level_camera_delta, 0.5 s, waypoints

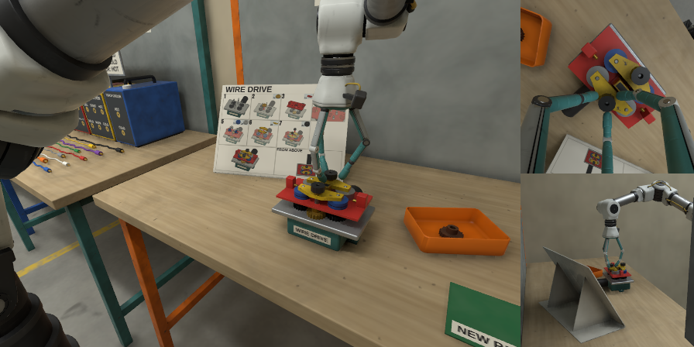R 138 259 535, 0 100 0, -96 0 29, 33, tips 0 -23 199, 20 12 200, -20 12 199. Base. Camera 1205, -2 42 90, 100 5 0

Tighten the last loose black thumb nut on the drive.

R500500500500358500501t500500500i501500500m500500500 B500500500
